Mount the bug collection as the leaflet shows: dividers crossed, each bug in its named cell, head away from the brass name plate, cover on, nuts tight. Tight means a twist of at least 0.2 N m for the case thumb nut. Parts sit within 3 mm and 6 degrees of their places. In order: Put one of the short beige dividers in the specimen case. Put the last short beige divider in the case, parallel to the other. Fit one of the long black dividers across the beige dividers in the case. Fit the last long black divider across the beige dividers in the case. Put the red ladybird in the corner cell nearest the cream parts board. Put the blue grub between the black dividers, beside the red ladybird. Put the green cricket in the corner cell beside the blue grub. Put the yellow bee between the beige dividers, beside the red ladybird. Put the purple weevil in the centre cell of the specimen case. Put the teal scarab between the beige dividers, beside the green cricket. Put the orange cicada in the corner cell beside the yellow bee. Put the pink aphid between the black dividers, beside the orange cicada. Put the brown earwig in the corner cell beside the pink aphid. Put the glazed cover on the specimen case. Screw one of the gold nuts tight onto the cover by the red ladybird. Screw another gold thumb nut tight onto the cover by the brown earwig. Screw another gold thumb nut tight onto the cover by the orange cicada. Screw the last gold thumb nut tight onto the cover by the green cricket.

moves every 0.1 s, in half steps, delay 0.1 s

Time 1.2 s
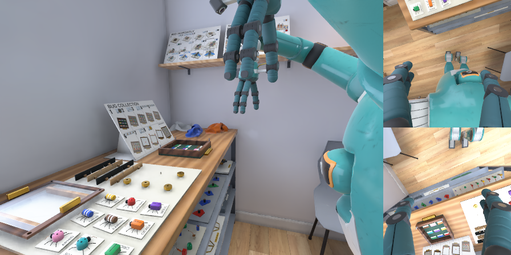C510 R548514414500600500438500422126t500425646i512574647m488574647e618469439 L527493327500600500561500579126t500575645i512426647m488426647e488454266

hold
B501499500
B502497501
B505493501
B508490502
B510486503
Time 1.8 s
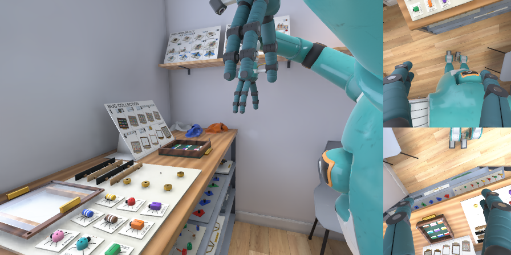C510 R548514415500600501438500422126t500425646i512574647m488574647e617469441 L527493328500600500561500579126t500575645i512426647m488426647e489454268

B512483503
B515480504
B517478504
B519475505
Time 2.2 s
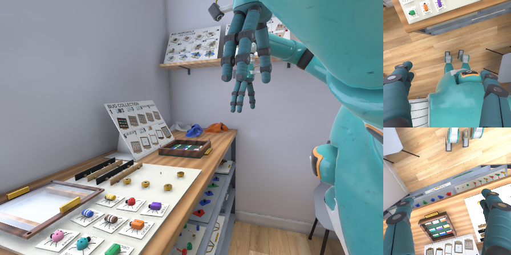C510 R548514424500600500438500421126t500425646i512574647m488574647e616469450 L527493337500600500561500580126t500575645i512426647m488426647e489454276

B521472505
B523470506
B524468506
B526466507
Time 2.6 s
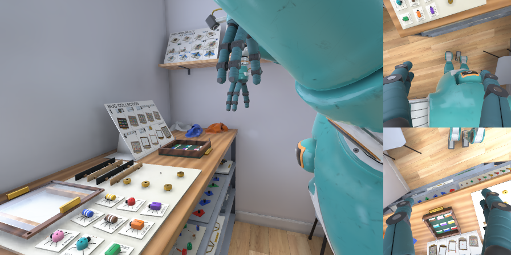C510 R546514438500600500440500420126t500425646i512574647m488574647e614469465 L527493351500600500559500581126t500575645i512426647m488426647e490454289

B527465507
B528464507
B528462507
B529461508
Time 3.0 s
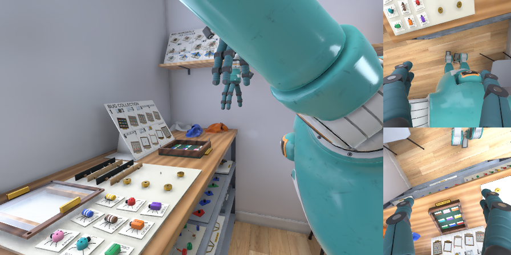C510 R543514456500600500441500419126t500425646i512574647m488574647e611469485 L526493368500600500558500582126t500575645i512426647m488426647e491454306

B529461508
B529462508
B529462507
B529462507
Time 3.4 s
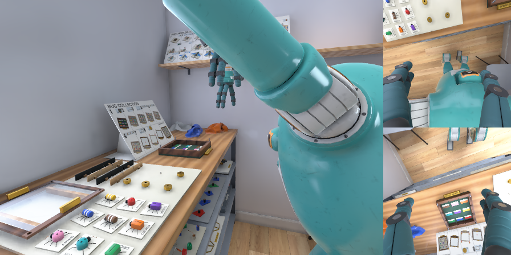C510 R541514476500600500443500418126t500425646i512574647m488574647e608469506 L525493388500600500556500583126t500575645i512426647m488426647e491454324

B528463507
B527464507
B526465507
B525467507
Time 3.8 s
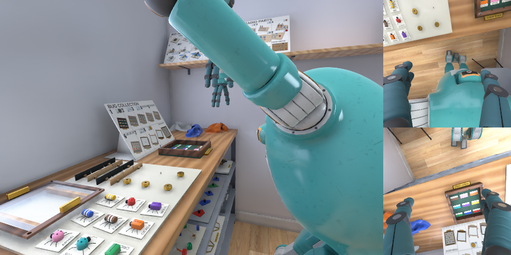C510 R538514493500600500445500417126t500425646i512574647m488574647e604469527 L524493405500600500554500584126t500575645i512426647m488426647e491454342

B524469506
B522471506
B520473505
B519475505
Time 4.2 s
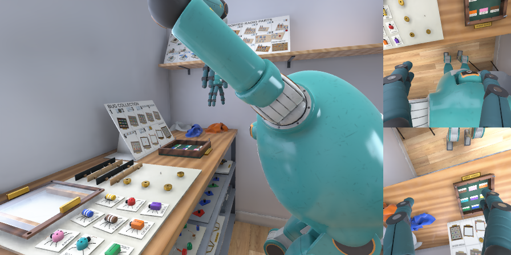C510 R534514511500600500447500415126t500425646i512574647m488574647e600469544 L522493423500600500552500585126t500575645i512426647m488426647e491454358

B517478504
B514481504
B511485503
B509488502
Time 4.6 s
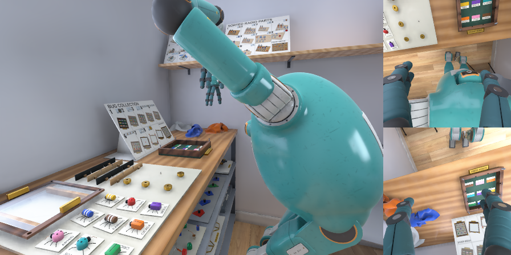C510 R531514523500600500448500415126t500425646i512574647m488574647e597469557 L521493434500600499551501586126t500575645i512426647m488426647e491454369

B507491502
B504494501
hold
hold
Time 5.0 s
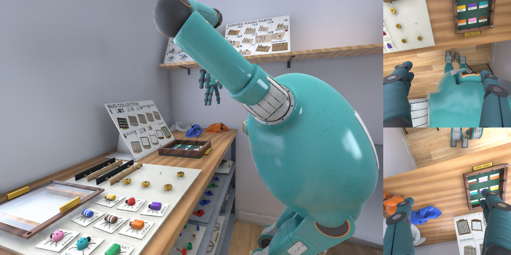C510 R530514528500600500448500414126t500425646i512574647m488574647e596469562 L520493439500600499551501586126t500575645i512426647m488426647e491454373

hold
hold
hold
hold
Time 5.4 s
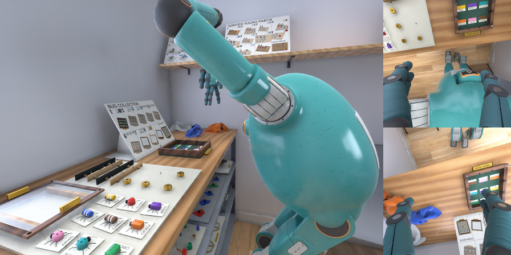C510 R531514527500600500448500414126t500425646i512574647m488574647e596469562 L520493438500600500551500586126t500575645i512426647m488426647e491454373

hold
hold
E506500
E526499
E548499
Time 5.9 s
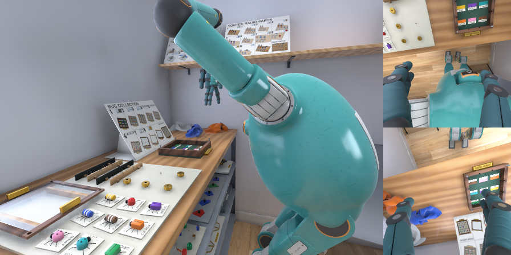C510 R531514527500600500448500414126t500425646i512574647m488574647e596469562 L520493438500600500551500586126t500575645i512426647m488426647e491454373

E559499
E548499
hold
hold
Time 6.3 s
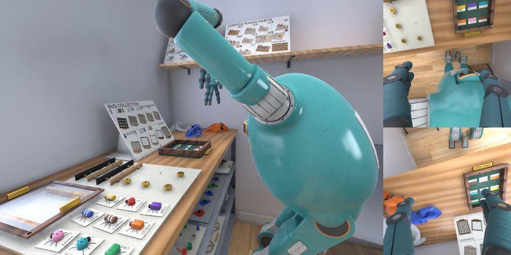C510 R531514527500600500448500414126t500425646i512574647m488574647e596469562 L520493438500600500551500586126t500575645i512426647m488426647e491454373

hold
hold
hold
hold
R504500502 L484510498500508500500t500498500i500502500m500502500
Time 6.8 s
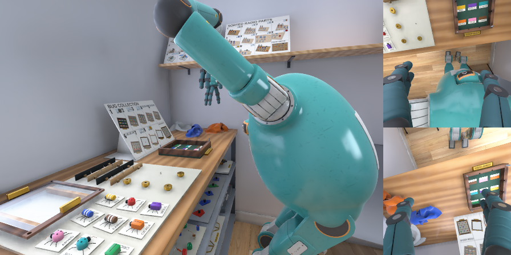C510 R531514527500600500448500414126t500425646i512574647m488574647e596469562 L520493438500600500551500586126t500575645i512426647m488426647e491454373

R508500503 L467524493500516500500t500490500i500510500m500510500
R517500506 L447538489498524500500t500488500i500512500m500512500
R525500510 L430548487498532502500t500489500i500511500m500511500
R533500513 L422554486498536502500t500492500i500511500m500511500
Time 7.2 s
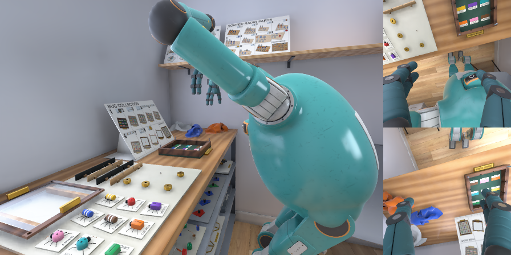C510 R533514528500600500448500414126t500425646i512574647m488574647e598469562 L512499437500600499562501578111t500565646i512437647m488437647e488459370

R540500514 L418556486498536502500t500494500i500511500m500511500
R546500518 L418556484500538504500t500495500i500511500m500511500e490542465
R550500519 L418556484500538504500t500494500i500511500m500511500e494538464
R556500520 L418556484498538504500t500493500i500511500m500511500e495534470
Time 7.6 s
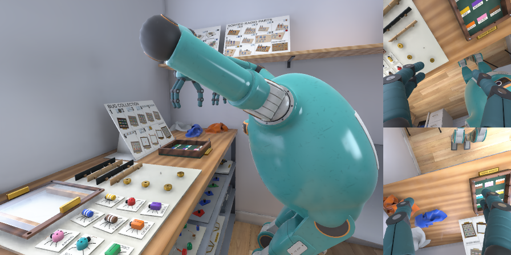C510 R542514532500600500448500414126t500425646i512574647m488574647e607471564 L494512433498600499582502558090t500557646i512450647m488450647e484469363

R560500522 L416558484498538504500t500492500i500511500m500511500
R563500524 L416558486500538504500t500491500i500512500m500512500
R562502522 L418558484500538504500t500491500i500512500m500512500
R562500522 L418556484500538504500t500491500i500512500m500512500
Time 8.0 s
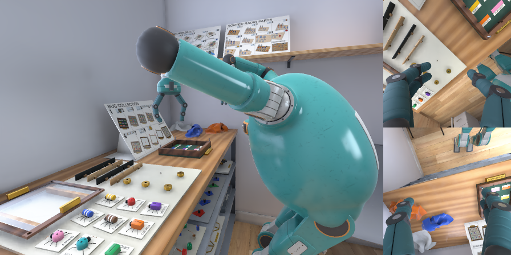C510 R556514537499600500448500414126t500425646i512574647m488574647e621474565 L476524430496600499595504532067t500547646i512463647m488463647e483477358

R562500522 L418556484500538504500t500492500i500505500m500505500
R559502522 L418556484500538504500t500489500i500506500m500506500
R554500521 L418558484500538504500t500488500
R548500517 L420562486500538504500t500495499i500502499m500502499
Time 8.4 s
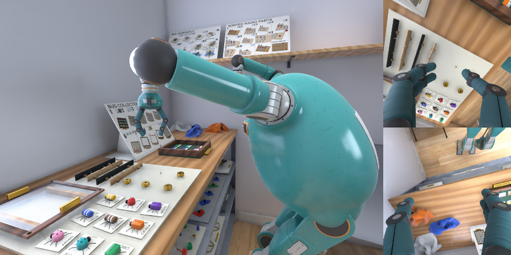C510 R569514542500600500448500414126t500425646i512574647m488574647e635479563 L458537426494600500600506504046t500535646i512472647m488472647e482483355

R542500516 L426566487500538504500t500492498i500508498m500508498e492518505
R533500513 L440570488500538504500t500496500i500501500m500501500
R527500511 L455570492500534504500t500493498i500504499m500504499
R519500508 L473558495500524504500t500486497i500509498m500509498
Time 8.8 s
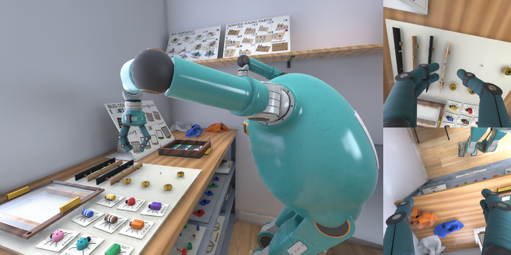C510 R577514545500600501448500414126t500425646i512574647m488574647e645483561 L443552423493600502597507476034t500527645i512477646m488477646e480488355

R513500505 L490540497500514502500t500500501i500498500m500498500
L498520500t500504502i500496501m500496501
hold
Li500497501m500497501
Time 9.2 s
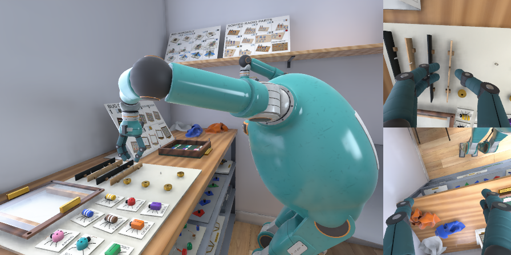C510 R580514546500600501448501414126t500425646i512574647m488574647e648484560 L441559423492600503594508467029t500524645i512478646m488478646e479492356

hold
L500502496t500495500i500504500m500504500
L496508484i500505500m500505500
L495516472t500494500i500505500m500505500
L493524469t500494500i500505500m500505500
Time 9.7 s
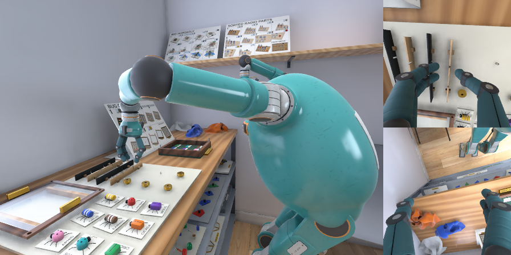C510 R580514546500600501448501414126t500425646i512574647m488574647e648484560 L440560422492600503594508467028t500523646i512478646m488478646e480492355

L493530473t500495500i500505500m500505500
L496532480t500494500i500505500m500505500
L497528490t500495500i500505500m500505500
L498518496t500495500i500505500m500505500
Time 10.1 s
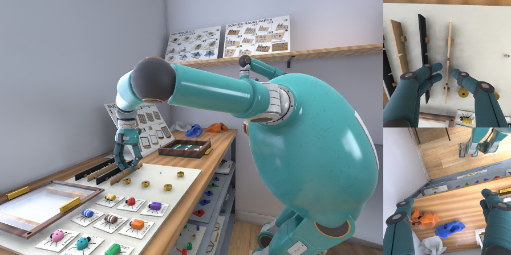C510 R580514546500600501448501414126t500425646i512574647m488574647e648484560 L439566416492600503594508467015t500516646i512484647m488484647e481493351

Lt500495500i500505500m500505500
Lt500495500i500505500m500505500
Lt500495500i500505500m500505500
Lt500495500i500505500m500505500
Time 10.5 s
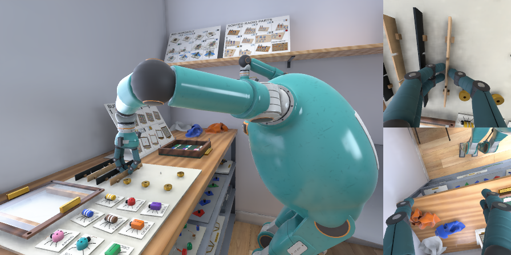C510 R580514546500600501448501414126t500425646i512574647m488574647e648484560 L439568415492600503594508467004t500510646i512489647m488489647e481494351

Lt500497499i500502499m500502499
Lt500493496i500505497m500505497
Lt500488493i500508495m500508495
Lt500487493i500510496m500510496
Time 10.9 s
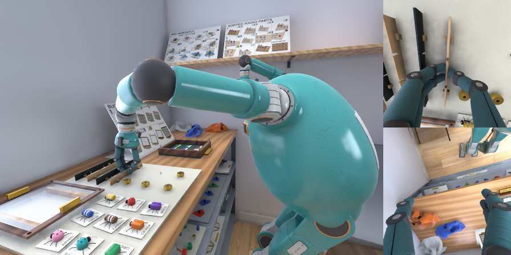C510 R580514546500600501448501414126t500425646i512574647m488574647e647484560 L439568415492600503594508467001t500509646i512491647m488491647e481494351

L500498500
L500496500
L500490500
L500480500
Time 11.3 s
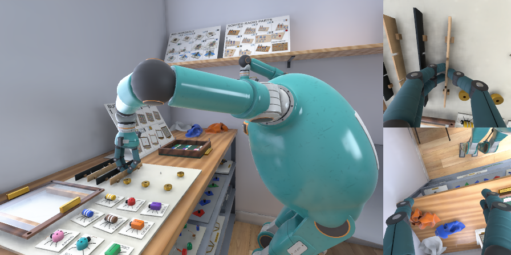C510 R580514546500600501448501414126t500425646i512574647m488574647e647484560 L439568415492600503594508467000t500508645i512492646m488492646e481494351

L500472500
L500470500
L500474500
L500484500
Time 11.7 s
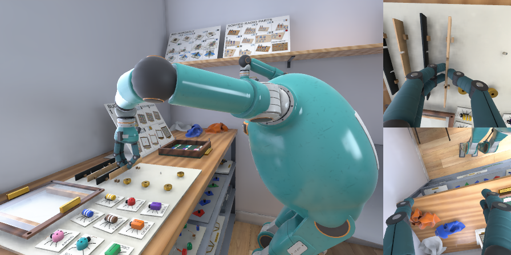C510 R580514546500600501448501414126t500425646i512574647m488574647e647484560 L439563415492600503594508467000t500508645i512492646m488492646e482493351

hold
hold
hold
L502484504
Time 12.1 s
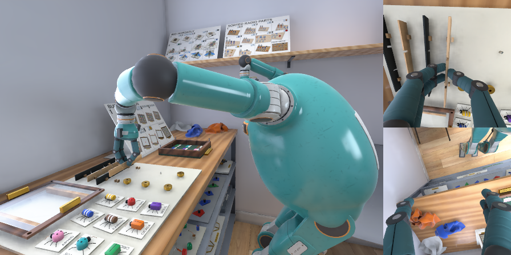C510 R580514546500600501448501414126t500425646i512574647m488574647e647484560 L439561415492600503594508468000t500508645i512492646m488492646e482492350

L505466508
L512454521
L522454538e494482519
L534464561e487484531
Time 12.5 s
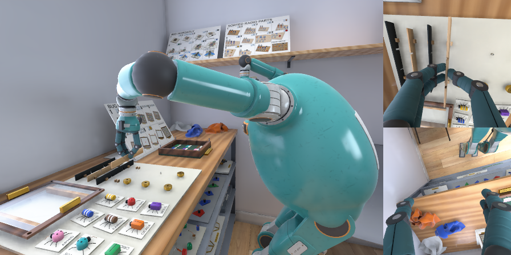C510 R580514546500600501448501414126t500425646i512574647m488574647e647484560 L441553419492600503594508468000t500508645i512492646m488492646e482491351

L544478578e480492542
L549492586500500500500e475498555
L549494592502500500500e476498561
L553500591e476500565
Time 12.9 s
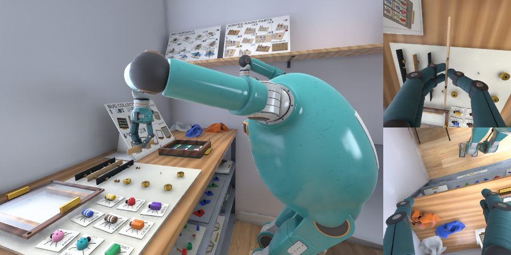C510 R580514546500600501448501414126t500425646i512574647m488574647e648484560 L450549436491600503594509468000t500508645i512492646m488492646e478488361

L553500589502500500500e479500570
L551498591e483496574
L551502591
L549500592502500500500
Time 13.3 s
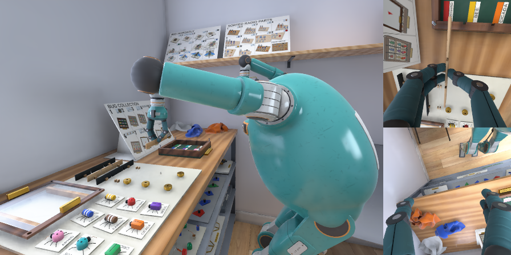C510 R580514546500600501448501414126t500425646i512574647m488574647e648484560 L460549453492600504594509468000t500508645i512492646m488492646e473488377

L551502589
L551498589
L551500589502500500500
L551508589e511502585
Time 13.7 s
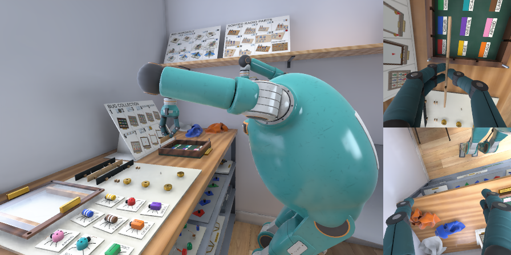C510 R580514546500600501448501414126t500425646i512574647m488574647e648484560 L473549476492600505594509468000t500508645i512492646m488492646e472489396

L547516584502500500500e516500583
L537528567e512514563
L527538546502500500500e509522545
L515544525e502526524
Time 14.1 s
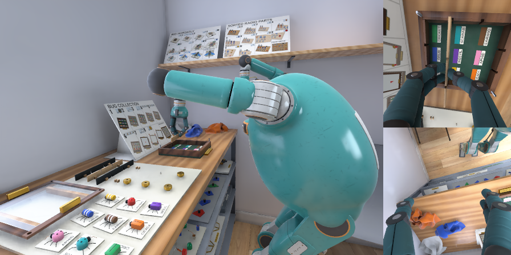C510 R580514546500600501448501414126t500425646i512574647m488574647e648484560 L481552491492599505594510468000t500508645i512492646m488492646e475490414

L503530512e501514510
L502522502
hold
hold
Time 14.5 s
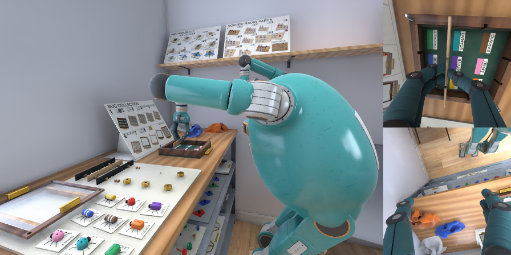C510 R580514546500600501448501414126t500425646i512574647m488574647e648484560 L483559494492600506594509468000t500508645i512492646m488492646e475494418

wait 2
L498502500
L496504500500500502500
L496506502
L498506502500500502500
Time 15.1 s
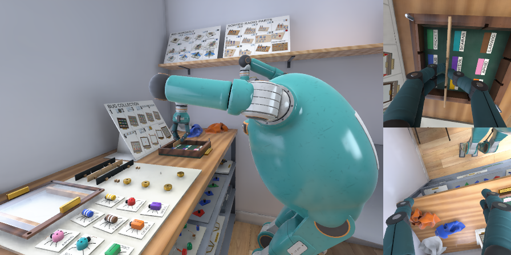C510 R580514546500600501448501414126t500425646i512574647m488574647e648484560 L483560494492599506594510468000t500508645i512492646m488492646e475494418

L500508500
L500508500
L500506498
L498506498
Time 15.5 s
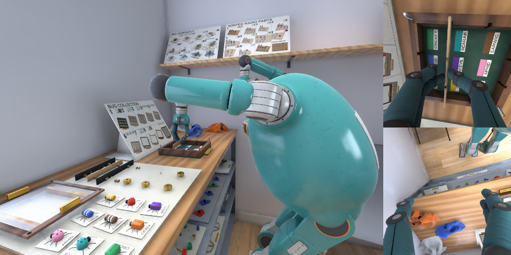C510 R580514546500600501448501414126t500425646i512574647m488574647e648484560 L483561494491599506594511468000t500508645i512492646m488492646e475495418

L498506498
L500508500
L500510500498500502500
L500510500
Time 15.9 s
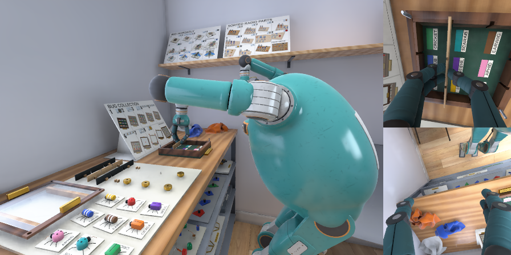C510 R580514546500600501448501414126t500425646i512574647m488574647e648484560 L483563494491599506594511468000t500508645i512492646m488492646e475495418

L500510500498500500500
L500510500498500500500
L500510500
L500512500
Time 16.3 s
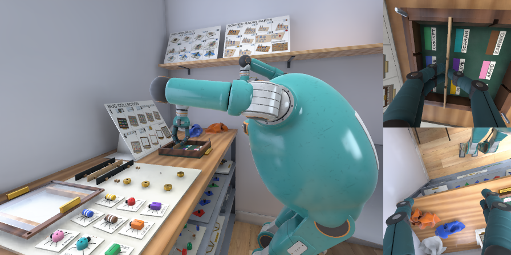C510 R580514546500600501448501414126t500425646i512574647m488574647e648484560 L483565494490599505594511468000t500508645i512492646m488492646e475496419

L500512500
L500512500
L500510500
L500510500
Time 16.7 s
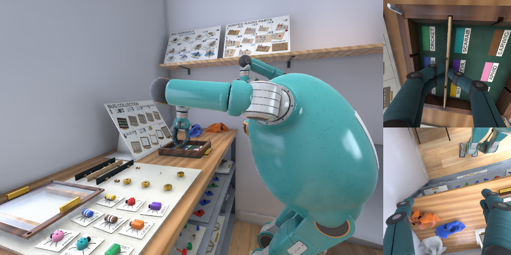C510 R580514546500600501448501414126t500425646i512574647m488574647e648484560 L483567494490599504594511468000t500508645i512492646m488492646e475498419

hold
hold
L498504500498500500500t500494498i500505498m500505498
L500502500t500501500i500501500m500501500
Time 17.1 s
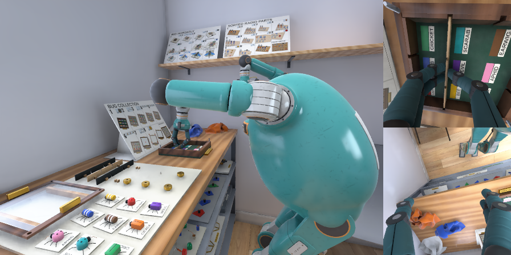C510 R580514546500600501448501414126t500425646i512574647m488574647e648484560 L483568494489599505594512468000t500508645i512492646m488492646e475498419

L500500500t500501500i500498500m500498500
Lt500502500i500497500m500497500
R500500500 L500498500t500503500i500496500m500496500
L500492500t500509500i500492500m500492500
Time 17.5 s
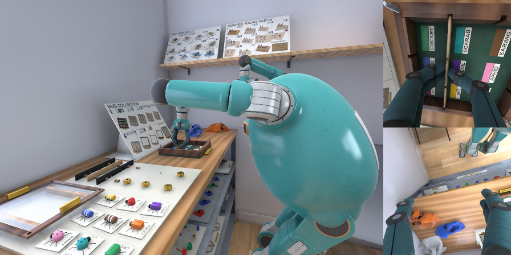C510 R580514546500600501448501414126t500425646i512574647m488574647e648484560 L483568494489599504594511468003t500510646i512490647m488490647e475498420

L500476500t500516500i500486500m500486500
L498458496t500513500
L489440489
L478430480
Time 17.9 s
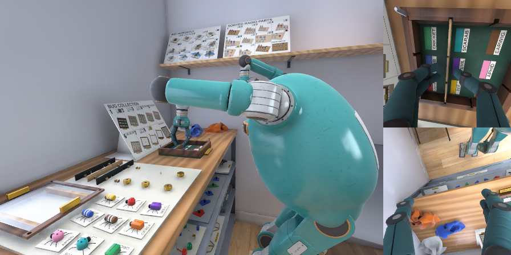C510 R580514546500600501448501414126t500425646i512574647m488574647e648484560 L482563494489599504594511468028t500523646i512478647m488478647e475495419

L462436464
L449452449
L435474434500500498500
L424490427e488492423
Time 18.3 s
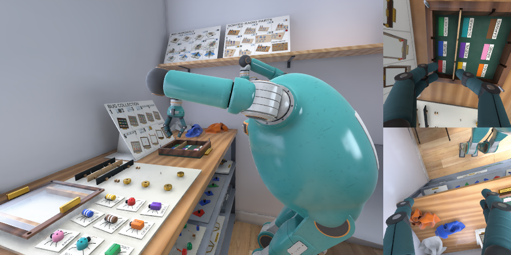C510 R580514546500600501448501414126t500425646i512574647m488574647e648484560 L475550487489599504594512468034t500526646i512475647m488475647e474489410

L420498424
L422500423
L422502421
L422500423
